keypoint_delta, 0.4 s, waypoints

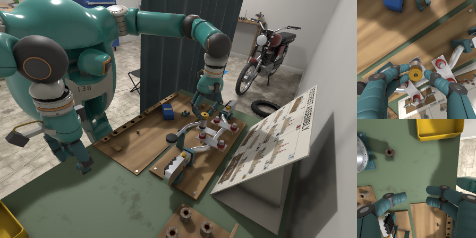R -202 353 300, 0 100 1, -80 -1 60, 34, tips 0 -26 130, 12 25 131, -12 25 130. L 131 376 584, 0 100 0, 93 0 36, 28, tips 0 24 145, 12 -22 147, -12 -21 147. Base. Camera 1346, 5 57 82, 100 -9 0

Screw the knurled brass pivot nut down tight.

R500500500t500500499i500500500m500500500 L498501499467499530533499471t500499501i500500500m500500500 B500500500
